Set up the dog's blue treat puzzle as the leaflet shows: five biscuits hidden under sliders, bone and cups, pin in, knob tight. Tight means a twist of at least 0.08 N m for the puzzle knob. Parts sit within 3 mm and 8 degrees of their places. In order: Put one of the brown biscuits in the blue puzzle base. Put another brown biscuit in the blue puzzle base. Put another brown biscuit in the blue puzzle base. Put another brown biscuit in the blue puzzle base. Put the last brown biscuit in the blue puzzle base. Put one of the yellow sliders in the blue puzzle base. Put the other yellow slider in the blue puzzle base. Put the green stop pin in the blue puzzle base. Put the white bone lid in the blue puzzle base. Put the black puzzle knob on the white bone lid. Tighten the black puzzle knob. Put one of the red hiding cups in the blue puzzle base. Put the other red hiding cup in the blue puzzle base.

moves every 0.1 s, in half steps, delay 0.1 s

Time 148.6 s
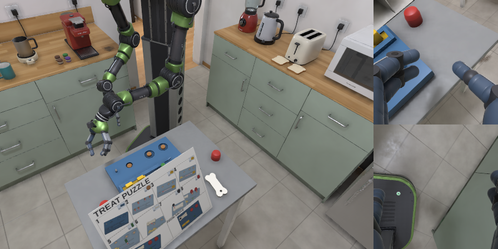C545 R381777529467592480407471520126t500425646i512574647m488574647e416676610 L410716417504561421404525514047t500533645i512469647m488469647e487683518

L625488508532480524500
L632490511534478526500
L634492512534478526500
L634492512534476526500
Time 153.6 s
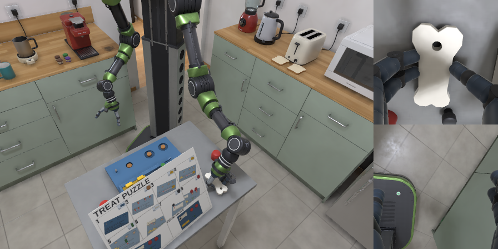C545 R382777529467592480407471520126t500425646i512574647m488574647e416676610 L542736393502600497413501451034t500525644i512473646m488474646e521667480

L461442582474524474500
L457446585473528472500
L453450584473530472500
L443454578476532474500
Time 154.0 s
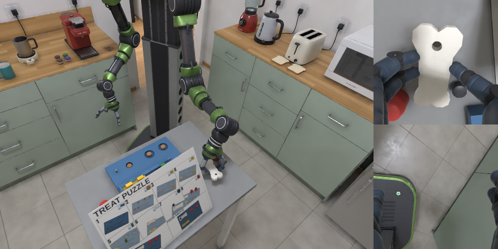C545 R381777530467592480407471521126t500425646i512574647m488574647e416676610 L536727406515597481407507463034t500525644i512473646m488474646e512678499

L428458570481536476500
L412466558486540481500
L395472542494542487500
L382482525502544491500
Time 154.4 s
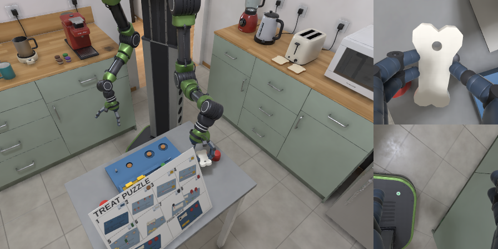C545 R381777529467592480407471520126t500425646i512574647m488574647e416676610 L524720417522591466403517482034t500525644i512473646m488474646e503683517

L373492507509546495500
L369500493516546500500
L367502485519544501500
L366504482521544502500
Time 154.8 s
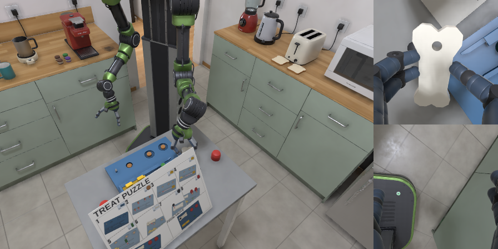C545 R381777530467592480407471520126t500425646i512574647m488574647e416676610 L503719418516593466402520509034t500525644i512474646m488474646e500683519

L366504482521544502500
L366504482523544502500
L366504482523542502500
L366504482521542502500
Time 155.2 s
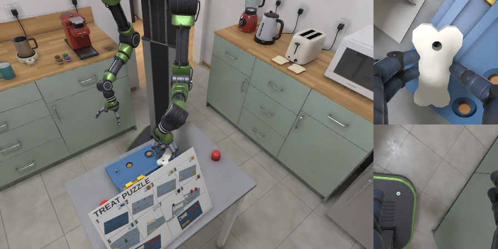C545 R381777529467592480407471520126t500425646i512574647m488574647e416676610 L477720414508597477409516539034t500525644i512474646m488474646e497681505

L365506480521542502500
L366504482521544502500
L366504482521544502500
L368504481521542502500
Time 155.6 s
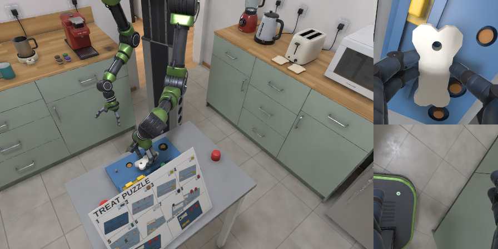C545 R381777529467592480407471520126t500425646i512574647m488574647e416676610 L457721411503599486420511559034t500525644i512474646m488474646e491677494

L370504482521542502500
L390508485518536503500
L423518491513524503500
L457520495507514502500
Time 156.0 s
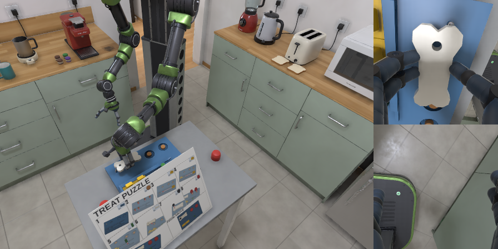C545 R381777529467592480407471520126t500425646i512574647m488574647e416676611 L437723409501600498436502577034t500525644i512474646m488474646e480667478

L484514500
hold
hold
hold
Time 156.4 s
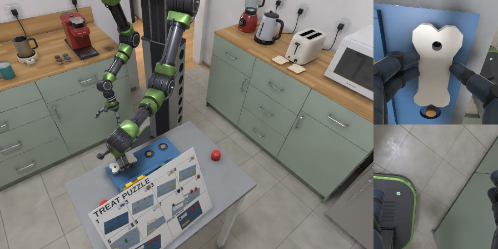C545 R381777529467592480407471520126t500425646i512574647m488574647e416676611 L433725408500600500439500579034t500525644i512474646m488474646e476663474

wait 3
L501498502
L499498502
hold
hold
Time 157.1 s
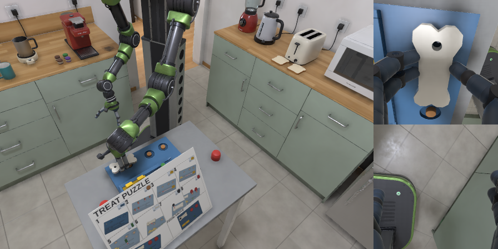C545 R381777529467592480407471520126t500425646i512574647m488574647e416676611 L433725408500600500439500579034t500525644i512474646m488474646e476663474

hold
L499510502
L499522502498502499500
L499530502
L499528502
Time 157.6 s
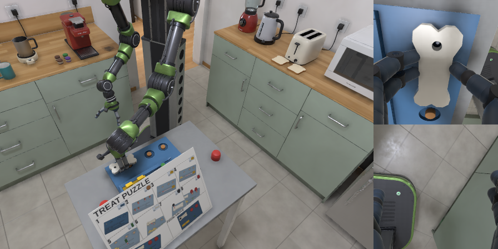C545 R381777529467592480407471520126t500425646i512574647m488574647e416676611 L433727408500600500439500579034t500525644i512474646m488474646e476663474

L501524502499500498500
L501522502
hold
L501514502
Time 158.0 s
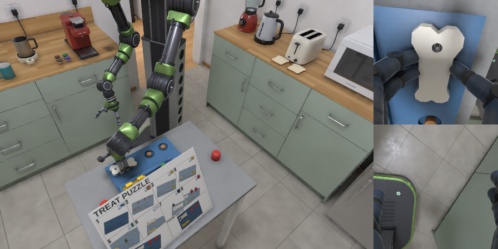C545 R381777530467592480407471520126t500425646i512574647m488574647e416676610 L432731408501600499440501580034t500525644i512474645m488474646e476662474

hold
hold
hold
L501502502
L501490502
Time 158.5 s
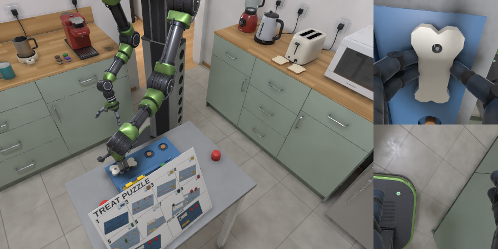C545 R381777530467592480407471521126t500425646i512574647m488574647e416676610 L432731408501600499440502580034t500525644i512474645m488474646e476662473

L501482502
L501476502
L501478504
hold
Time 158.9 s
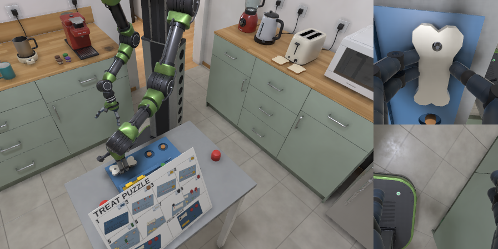C545 R381777529467592480407471520126t500425646i512574647m488574647e416676611 L432729408501600499440501580034t500525644i512474646m488474646e476663474

hold
hold
hold
L500504500503500497500
